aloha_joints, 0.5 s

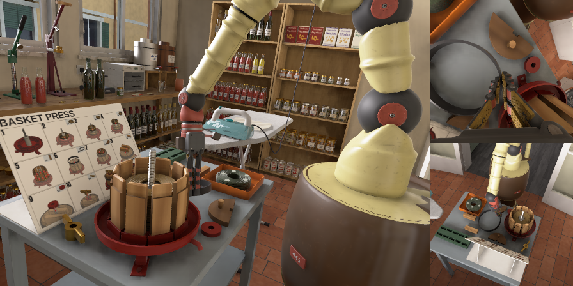R joints 44 17 42 93 16 40 -60, 401 -285 66, -1 26 -97, -5 96 26, 4. Torso joints 255. Base. Camera 644 467 460, -36 -89 -29, -93 34 11
[0.762, 0.302, 0.726, 1.615, 0.276, 0.706, -1.048, 0.03, 0.255, 0.000, 0.000, 0.000]

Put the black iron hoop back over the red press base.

[0.899, 0.486, 0.584, 1.409, 0.376, 1.226, -1.188, 0.00, 0.255, 0.000, 0.000, 0.000]
